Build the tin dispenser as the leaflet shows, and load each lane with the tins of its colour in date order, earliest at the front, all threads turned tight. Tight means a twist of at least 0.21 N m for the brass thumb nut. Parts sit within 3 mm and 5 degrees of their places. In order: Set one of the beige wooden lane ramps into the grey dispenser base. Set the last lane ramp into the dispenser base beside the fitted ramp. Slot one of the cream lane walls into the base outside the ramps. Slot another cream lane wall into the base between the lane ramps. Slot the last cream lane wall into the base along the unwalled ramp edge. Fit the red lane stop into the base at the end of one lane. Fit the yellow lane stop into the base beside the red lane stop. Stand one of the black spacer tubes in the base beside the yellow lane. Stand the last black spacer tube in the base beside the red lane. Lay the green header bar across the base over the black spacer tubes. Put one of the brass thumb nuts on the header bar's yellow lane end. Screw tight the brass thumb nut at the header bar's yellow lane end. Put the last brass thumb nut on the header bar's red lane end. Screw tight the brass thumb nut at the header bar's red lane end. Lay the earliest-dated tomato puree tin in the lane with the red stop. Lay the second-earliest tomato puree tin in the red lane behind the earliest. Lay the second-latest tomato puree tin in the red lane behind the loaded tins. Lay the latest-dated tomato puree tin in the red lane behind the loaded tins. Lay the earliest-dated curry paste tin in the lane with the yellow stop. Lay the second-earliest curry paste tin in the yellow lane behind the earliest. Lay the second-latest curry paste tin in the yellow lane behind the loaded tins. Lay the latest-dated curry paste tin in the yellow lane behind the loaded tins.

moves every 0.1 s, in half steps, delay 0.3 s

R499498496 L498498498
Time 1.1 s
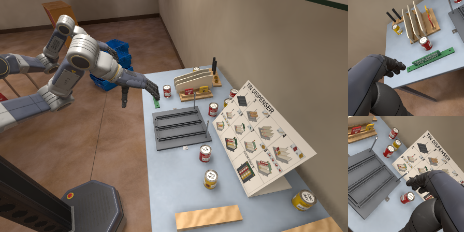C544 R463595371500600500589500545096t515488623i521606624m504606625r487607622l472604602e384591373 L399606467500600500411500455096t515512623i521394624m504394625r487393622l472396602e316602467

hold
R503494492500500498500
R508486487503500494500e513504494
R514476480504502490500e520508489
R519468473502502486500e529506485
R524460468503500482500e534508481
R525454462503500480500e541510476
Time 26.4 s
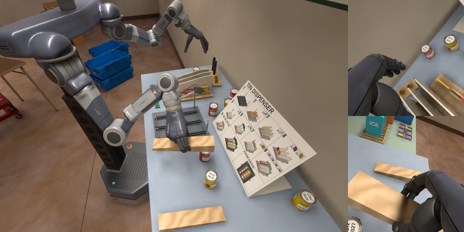C544 R505633355527596499495500400044t515516624i524575625m507575625r490542556l478542551e434634371 L524606494500600500401500516096t515512623i521394624m504394625r487393622l472396602e456602543

R498478597500492500500e504492606
R497478603500492500500e501486600
R496486607500490500500e493486586
R497500603500488500500e484490572
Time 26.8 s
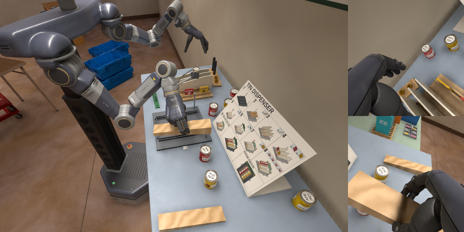C544 R505629375527596500500500400044t515516624i524575625m507575625r490542556l478542551e435634395 L524606494500600500401500516096t515512623i521394624m504394625r487393622l472396602e456602543

R499528591500488498500e466500557
R497558575502488498500e450510544
R496582546502488500500e442520519
R497596520500490500500e447526489
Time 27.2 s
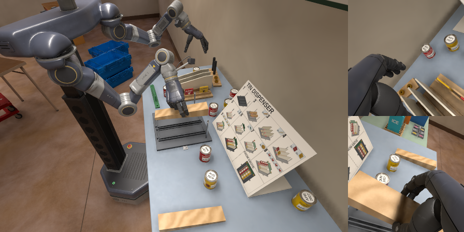C544 R504631397527596502508500400044t515516624i524575625m507575625r490542556l478542551e430633412 L524606495500600500401500516096t515512623i521394624m504394625r487393622l472396602e456603543

R497600506500490498500
R498594500502492498500
R498574498502494500500
R496548499
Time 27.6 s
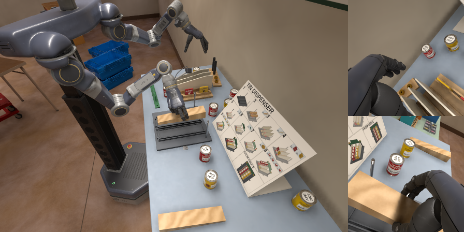C544 R504651404527596505516500401044t515516624i524575625m507575625r490542556l478542551e418638411 L524606494500600500401500516096t515512623i521394624m504394625r487393622l472396602e456602543

R496522499
hold
hold
hold
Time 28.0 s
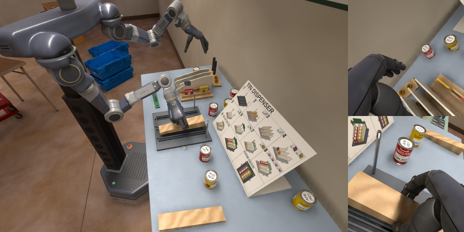C544 R504664404527596506519501402044t515516624i524575625m507575625r490542556l478542551e414641407 L524606494500600500401500516096t515512623i521394624m504394625r487393622l472396602e456603543

hold
R498498498
R499498496t503527494i498487498r500501499
R497496495
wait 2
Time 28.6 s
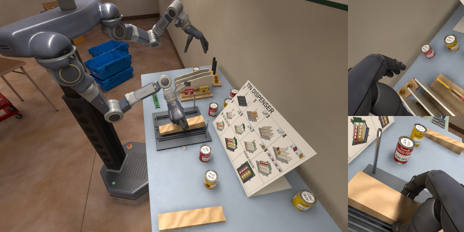C544 R504664404527596506519501402044t515516624i524575625m507575625r490542556l478542551e414641407 L524606494500600500401500516096t515512623i521394624m504394625r487393622l472396602e456603543

hold
R496500497
R496506497500498498500
R496508497
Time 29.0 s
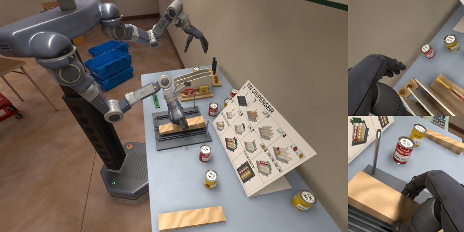C544 R504663404527596506519501402045t516516624i523575625m506575625r490543556l478542551e414641407 L524606494500600500401500516096t515512623i521394624m504394625r487393622l472396602e456602543

R496508499
R496508499
R494508499
R492506497
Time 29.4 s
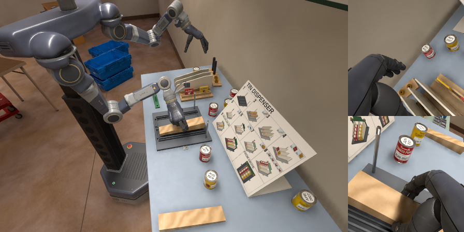C544 R504665404527596506520501402045t516516624i523575625m506575625r490543556l478542551e413641406 L524606494500600500401500516096t515512623i521394624m504394625r487393622l472396602e456602543

R492506497
R494508497500500502500
R498508500499500504500
R498508498499500504500
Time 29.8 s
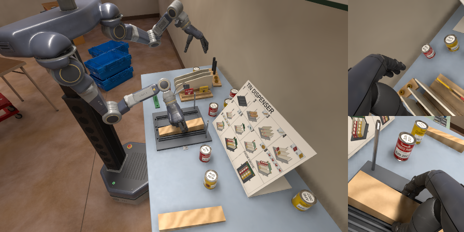C544 R503668403527596506520501402044t516516624i523575625m506575625r490543556l478542551e411642404 L524606494500600500401500516096t515512623i521394624m504394625r487393622l472396602e456602543

R498506498
Rt501527494
hold
hold
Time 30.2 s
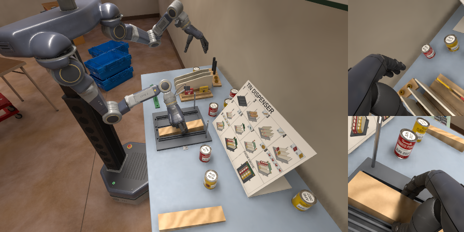C544 R503670403525597506520501402044t516516624i523575625m506575625r490543556l478542551e412642405 L524606494500600500401500516096t515512623i521394624m504394625r487393622l472396602e456602543

R498502498t501522496i500489498m500489497
Rt500508499i500496499m500496499
R498500500t500499500i500501500m500501500
Rt500498500i499502500m500502500
Rt500497500i499503500m500503500
Rt500496500i500504500m500504500
Rt500491500i500511500m500511500r500499502l500499503
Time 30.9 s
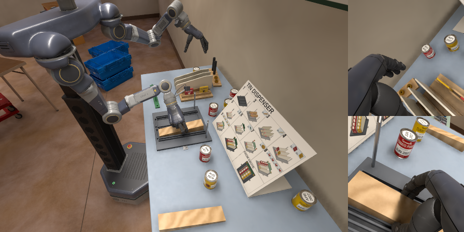C544 R503670403525597506520501402047t515514624i524577625m507576625r490543556l478542551e412642405 L524606494500600500401500516096t515512623i521394624m504394625r487393622l472396602e456603543

Rt500487500i501515500m500515500r500498506
Rr500499505l501497504
Rm500510500r500499503l501499504
Rm500503500r500498504l500500503
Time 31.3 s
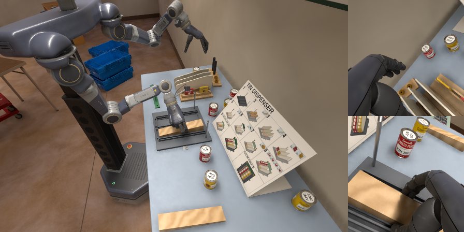C544 R503670404525597506520501402061t515508625i523584626m507583625r490542557l478541553e412642405 L524606494500600500401500516096t515512623i521394624m504394625r487393622l472396602e456602543

Rl500500503
hold
Rt500501500m499502500r500500502
R498496498l500500501
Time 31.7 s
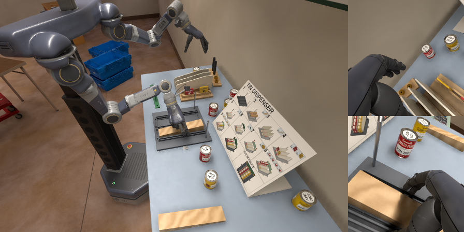C544 R503670404525597506520501402079t515499624i524594625m507593625r490540563l478540557e412642405 L524606494500600500401500516096t515512623i521394624m504394625r487393622l472396602e456602543

R496478497m499503500r500501501
R497458493m500501500r500501501
R499462461500500502500
R499476423499502506500m501499500
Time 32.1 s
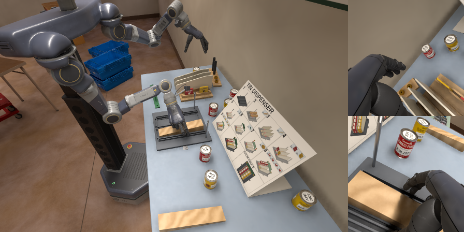C544 R503668404525597506520501402079t515500624i524594625m506594625r490540565l478539559e412642405 L524606494500600500401500516096t515512623i521394624m504394625r487393622l472396602e456602543

R497490400499502508500
R496494392499500506500m500499500
R496496392497500506500
R496496394497502508500
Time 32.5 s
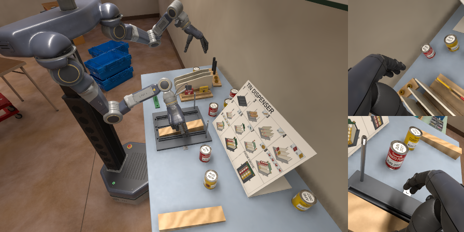C544 R503662389521598505519501402079t515500624i524594625m507594625r490540566l478539559e414642403 L524606495500600500401500516096t515512623i521394624m504394625r487393622l472396602e456602543

R497496396499502508500
R498496394499502506500
R498498392497502506500
R498498394497502506500e540488493
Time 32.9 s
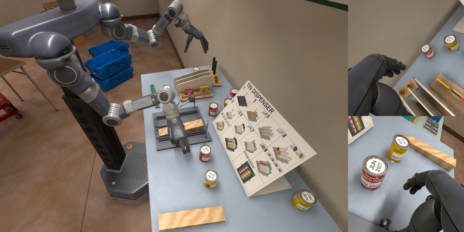C544 R503661365516599504519501402079t515500624i524594625m506594625r490540566l478539559e418641400 L524606494500600500401500516096t515512623i521394624m504394625r487393622l472396602e456603543

R496496394499502506500
R497496396499502508500
R498496394497502508500
R498496394497502506500
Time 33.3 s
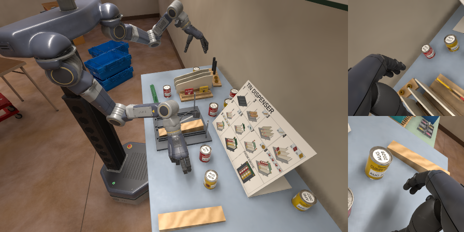C544 R503661342510599503517501402079t515500624i524594625m506594625r490540566l478539559e426639397 L524606494500600500401500516096t515512623i521394624m504394625r487393622l472396602e456603543

R496496394497502506500
R495496396497502506500
R497498398497502506500
R498498404497502506500
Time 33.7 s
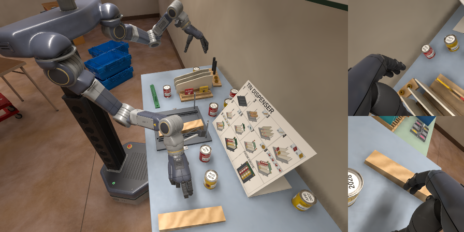C544 R503660318505600501516501401079t515500624i524594625m506594625r490540566l478539559e437634390 L524606494500600500401500516096t515512623i521394624m504394625r487393622l472396602e456603543

R500506431497500504500
R499514459498500502500
R499510484
hold
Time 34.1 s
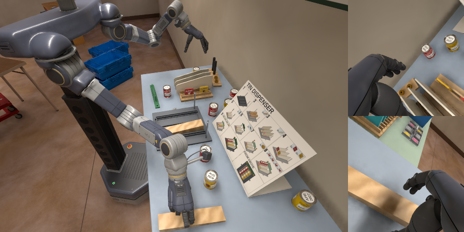C544 R503661298500600500515500401079t515500624i524594625m506594625r490540566l478539559e445628379 L524605494500600500401500516096t515512623i521394624m504394625r487393622l472396602e456603543

R498498502500500500500
hold
R498502500t500503500i500497500m500497500
R500512502t500505500i500495500m500495500
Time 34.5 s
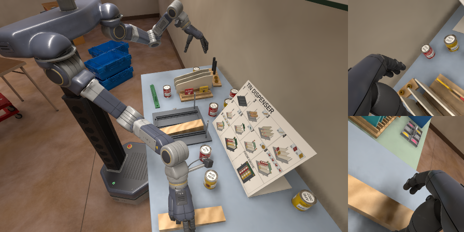C544 R503662295500600500515500401079t515500624i524594625m506594625r490540566l478539559e445627378 L524605494500600500401500516096t515512623i521394624m504394625r487393622l472396602e456603543

R498524502i500495500m500495500
R498530502t499505500i500495500m500495500
R496532501t499504500i500495500m500495500
R498530502t500504500i500495500m500495500
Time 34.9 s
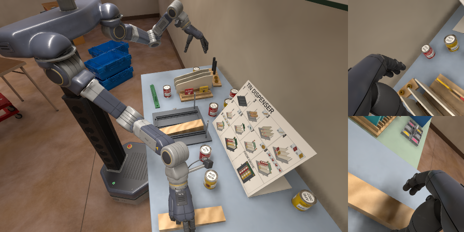C544 R503665296500600500515500401071t516504624i524589625m506590625r490540566l478539559e445628378 L524606494500600500401500516096t515512623i521394624m504394625r487393622l472396602e456603543

R498524502t500504500i500495500m500495500
R498514500t500504500i500495500m500495500
Rt500504500i500495500m500495500
Rt500504500i500495500m500495500
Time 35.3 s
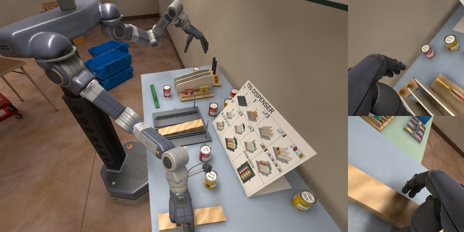C544 R503672296499600500515500401061t515508624i524584625m506584625r490540566l478539559e443629378 L524605494500600500401500516096t515512623i521394624m504394625r487393622l472396602e456603543

Rt500504500i500495500m500495500
Rt500504500i500495500m500495500
Rt500504500i500495500m500495500
Rt500503500i500499500m500499500
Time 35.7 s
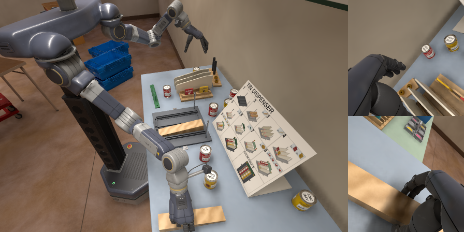C544 R503673296500600500515500401050t515513624i524578625m506578625r490540566l478539559e443629377 L524606494500600500401500516096t515512623i521394624m504394625r487393622l472396602e456603543

Rt501513498i499495499m500495498r500500498l501500499
Rt502524496i499490498m500491497r500500497l501500497
Rt502527494i499488497m500488496
R498494500t502527494i499486497m500486496r500500497
R498476500500498500500r500500497l501500498
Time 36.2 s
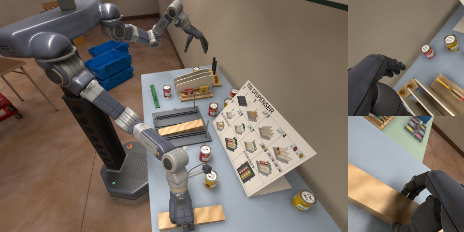C544 R503673296500600500515500401046t515515624i524576625m506576625r490540564l479539558e443629378 L524606494500600500401500516096t515512623i521394624m504394625r487393622l472396602e456603543

R498452500500496500500l501501498
R497432504500486500500r500500497l500501498
R499420506500472500500l500500498
R498426512498464500500r499500497l500500498e507494505
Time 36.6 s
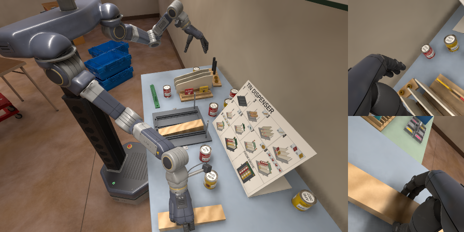C544 R503668296499600500516500401045t515516624i524575625m507575625r491540561l479539555e444629378 L524606494500600500401500516096t515512623i521394624m504394625r487393622l472396602e456603543

R497438520498464498500
R497452528500464498500
R496462534500462500500r500501499l500501499
R497470540500462500500
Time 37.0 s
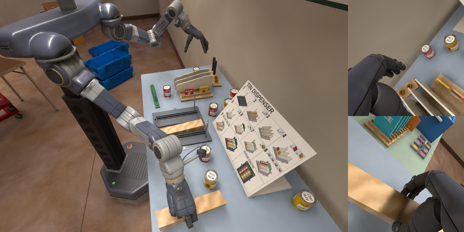C544 R503652298500600499540499408045t515516624i524575625m507575625r490540558l479540553e444628379 L524605494500600500401500516096t515512623i521394624m504394625r487393622l472396602e456602543

R499476544500464500500
R497486550500464500500r500501499l500501499
R497492554500464500500
R496498556500464500500
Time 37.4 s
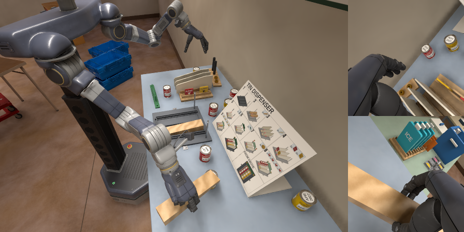C544 R503646307500600499564499423045t515516624i524575625m507575625r490541557l478541552e442630380 L524606494500600500401500516096t515512623i521394624m504394625r487393622l472396602e456603543

R496500558500464500500r500501499
R496502560500464500500
R498502560500462500500
R498502559500462500500
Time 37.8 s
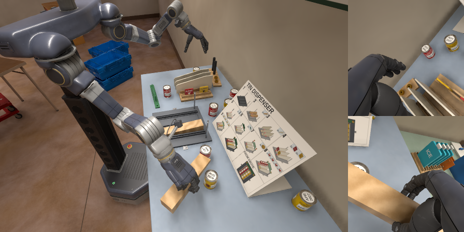C544 R502645320501600498583499444045t515516624i524575625m507575625r490542556l478542551e436634383 L524606494500600500401500516096t515512623i521394624m504394625r487393622l472396602e456603543

R496502558502464500500
R498502560502464500500
R498502560500464500500
R496502560500464500500
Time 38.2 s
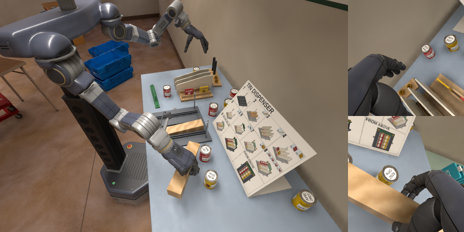C544 R502646333501600498596499471045t515516624i524575625m507575625r490542556l478542551e431637385 L524606494500600500401500516096t515512623i521394624m504394625r487393622l472396602e456603543

R496502560500464500500
R498502560500464500500
R498502560500464500500
R496504560502464500500
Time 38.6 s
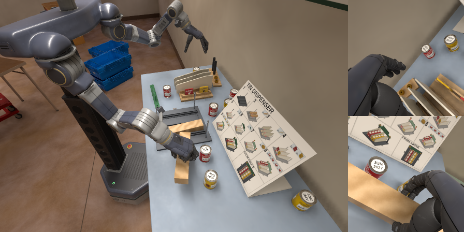C544 R502647347501600498600499499045t515516624i524575625m507575625r490542556l478542551e427639387 L524606494500600500401500516096t515512623i521394624m504394625r487393622l472396602e456603543

R498502560502462500500
R498502560500462500500
R498502560500464500500e500500512
R496502560500464500500
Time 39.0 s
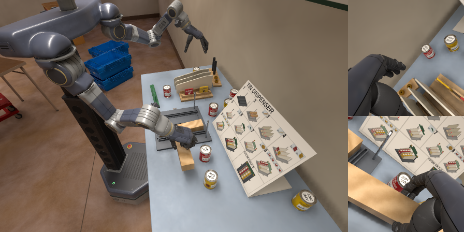C544 R501648361502600499596499527045t515516624i524575625m507575625r490542556l478542551e425640388 L524606494500600500401500516096t515512623i521394624m504394625r487393622l472396602e456603543

R496502560500464500500
R498502560500464500500
R498502559500464500500
R498502559500464498500
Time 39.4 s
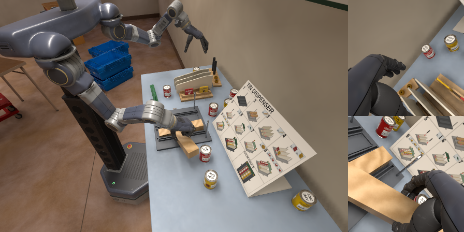C544 R501649374502600498585499553045t515516624i524575625m507575625r490542556l478542551e424640390 L524606494500600500401500516096t515512623i521394624m504394625r487393622l472396602e456602543

R496502560500464498500
R496502560500464500500
R498502560500462500500
R498502559500462500500
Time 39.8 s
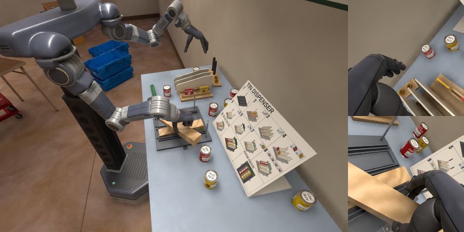C544 R501650388503600499566499575045t515516624i524575625m507575625r490542556l478542551e425640391 L524606494500600500401500516096t515512623i521394624m504394625r487393622l472396602e456603543

R496502558500464500500
R496502558502464500500
R496502556500464500500
R496504556500464500500
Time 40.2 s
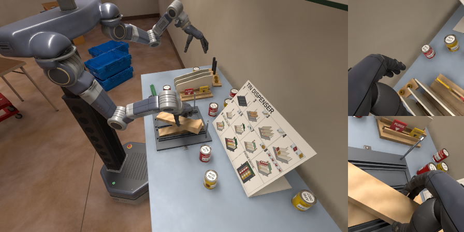C544 R501652402503600499542500591045t515516624i524575625m507575625r490542556l478542551e428639392 L524606494500600500401500516096t515512623i521394624m504394625r487393622l472396602e456603543

R496504556500464500500
R497508554500464500500
R497512550500464500500
R498520538500464500500
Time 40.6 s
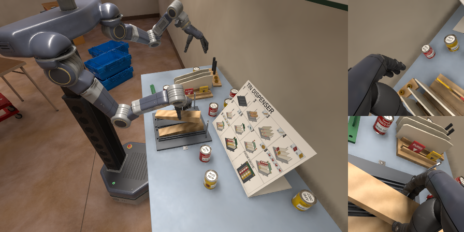C544 R500653415503600499515500599045t515516624i524575625m507575625r490542556l478542551e432637394 L524606494500600500401500516096t515512623i521394624m504394625r487393622l472396602e456602543

R497528528500466498500
R497536516500476498500
R497536504502486500500e501498504
R496524497
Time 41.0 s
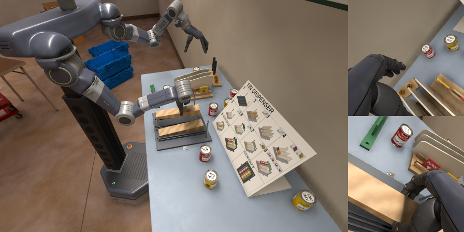C544 R500658424503600500487501599045t515516624i524575625m507575625r490542556l478542551e435634395 L524606494500600500401500516096t515512623i521394624m504394625r487393622l472396602e456602543

hold
hold
hold
R498498498
